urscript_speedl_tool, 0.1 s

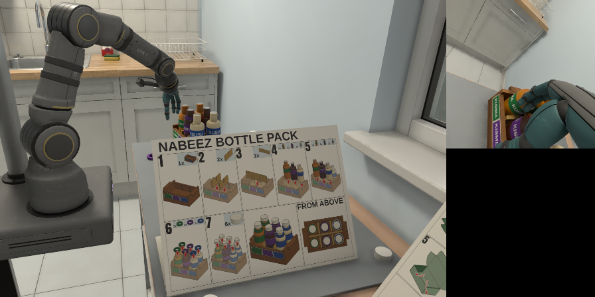R -169 377 1186, -1 100 1, 22 0 98, 60, tips 13 3 104, 17 75 105, 3 76 105. Base. Camera 540, 1 39 92, 100 -2 0

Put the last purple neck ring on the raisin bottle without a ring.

speedl(in_tool([0.113, -0.081, 0.227, 0.01, -0.02, -0.18]), a=5)
rq_move(67)
set_thumb([0.000, 0.000, 0.000])
set_index([0.000, 0.000, 0.000])
set_middle([0.000, 0.000, 0.000])
set_base([0.000, 0.000, 0.00])
